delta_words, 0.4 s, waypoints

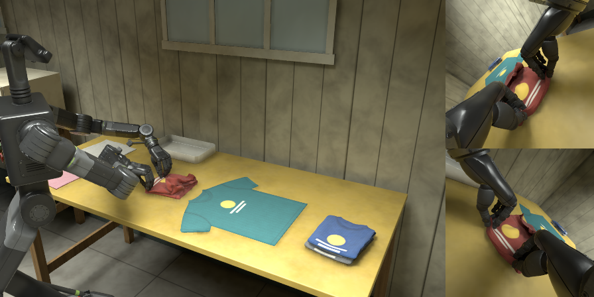R -347 881 1658, 25 97 2, 97 -25 9, 0, tips 16 37 125, 21 52 126, 3 51 127, -13 47 122, -28 49 109. L -303 882 1764, 15 97 -20, -58 25 77, 1, tips 16 -36 125, 21 -53 126, 3 -51 126, -12 -47 122, -28 -49 109. Base. Camera 905, -1 39 92, 100 2 0

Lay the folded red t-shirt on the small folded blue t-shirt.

R right 41 up 153 near 19 ccw 9t505546473i497473486m503484491r500500500l500500500 L right 24 up 153 near 13 ccw 9 close 1t505457475i497527486m502514492r500500500l500500500 B500500500
